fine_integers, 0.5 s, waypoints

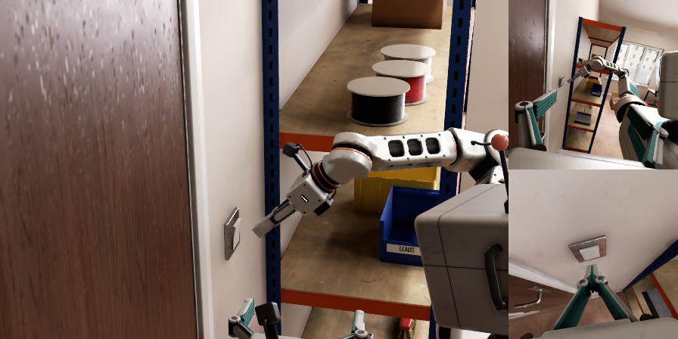R 530 -417 1264, 71 -5 -70, -6 -100 1, 0. L 335 80 1400, 4 -100 -7, -100 -4 0, 144. Camera 128 1062 2044, 25 -89 -39, -96 -26 -2
52960,-41676,126370,28680,-882,11965,0,33469,8005,140025,12915,-12417,12061,14399

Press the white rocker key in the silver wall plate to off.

55204,-41663,126279,28702,-952,11972,10,33425,8014,140038,12897,-12421,12057,14400
